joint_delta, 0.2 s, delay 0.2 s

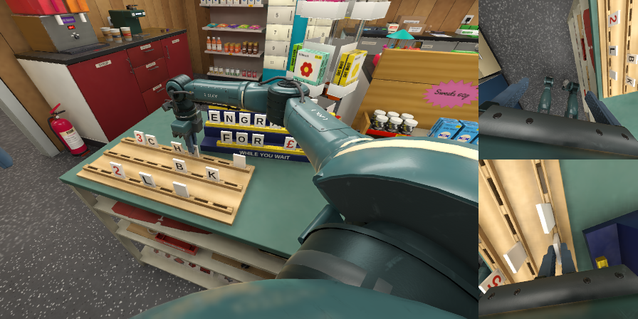R joints 85 38 -88 62 -93 87 -4, 587 -295 65, 0 0 -100, 47 -88 0, 11. L joints 125 28 -101 89 -60 97 -120, 448 106 307, 0 0 -100, 0 -100 0, 110. Torso joints 336. Base. Head -43 41. Camera 91 -57 471, 55 -51 -66, -68 -73 0

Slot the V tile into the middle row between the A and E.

R505501501502501505501489 B500500500
